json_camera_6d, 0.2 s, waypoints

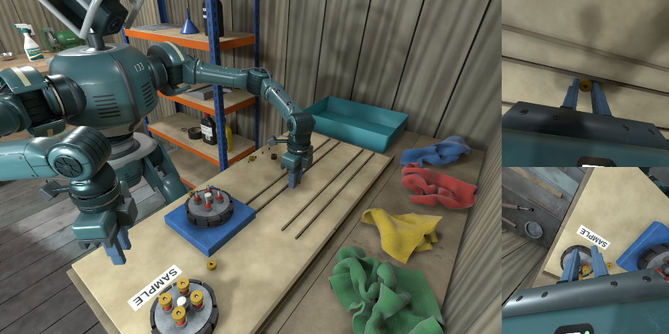R -237 154 499, 0 83 56, -8 -56 83, 22. L 142 49 886, 1 82 57, 64 -44 63, 23. Base. Camera 567, -1 -83 -56
{"right": {"position": [-0.237, 0.154, 0.499], "rotation": [-0.997, 0.046, -0.063, -0.078, -0.556, 0.827], "gripper": 0.022}, "left": {"position": [0.142, 0.049, 0.886], "rotation": [-0.768, -0.358, 0.531, 0.640, -0.444, 0.627], "gripper": 0.023}, "base": [0.000, 0.000, 0.000]}

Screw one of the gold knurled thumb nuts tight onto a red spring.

{"right": {"position": [-0.237, 0.154, 0.499], "rotation": [-0.997, 0.046, -0.063, -0.078, -0.556, 0.827], "gripper": 0.022}, "left": {"position": [0.142, 0.049, 0.886], "rotation": [-0.769, -0.357, 0.531, 0.640, -0.444, 0.628], "gripper": 0.000}, "base": [0.000, 0.000, 0.000]}
